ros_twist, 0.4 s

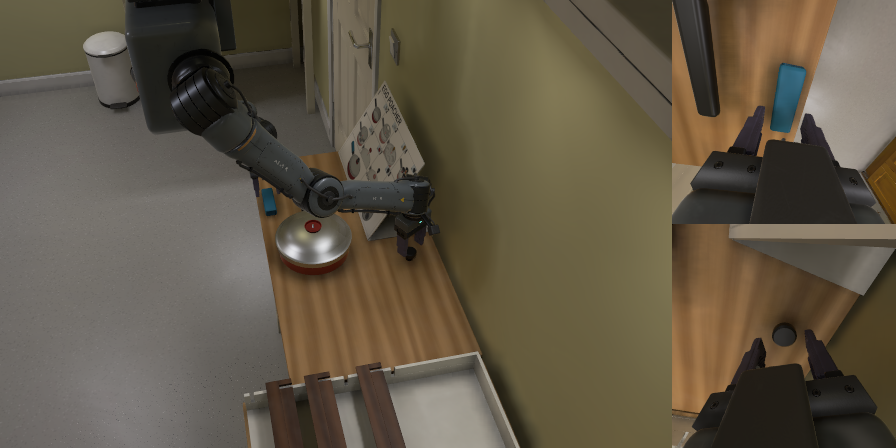R 532 -130 55, 0 0 -100, 87 50 0, 58. L 174 196 49, 0 0 -100, -100 1 0, 53. Base. Camera 65 -1380 1428, 14 70 -70, 98 -21 -1

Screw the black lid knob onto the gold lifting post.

right_twist: {linear: {x: 0.000, y: 0.002, z: -0.038}, angular: {x: 0.00, y: 0.00, z: 0.00}}
right_gripper: {position: 0.058}
left_twist: {linear: {x: 0.000, y: 0.000, z: 0.000}, angular: {x: 0.00, y: 0.00, z: 0.00}}
left_gripper: {position: 0.053}
cmd_vel: {linear: {x: 0.000, y: 0.000}, angular: {z: 0.000}}
